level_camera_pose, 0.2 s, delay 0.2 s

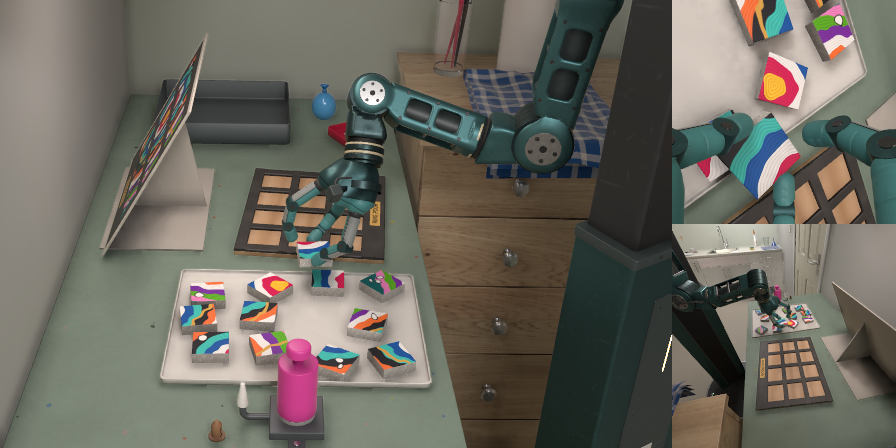R -10 772 1292, -54 84 -8, -53 -27 81, 48, tips 0 -36 152, 21 12 149, -32 18 152. Base. Camera 850, 2 50 87, 100 -5 0
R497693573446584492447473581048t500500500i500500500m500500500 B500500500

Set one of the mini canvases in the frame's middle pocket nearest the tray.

R494695599445584502461472588033t500508497m511494497
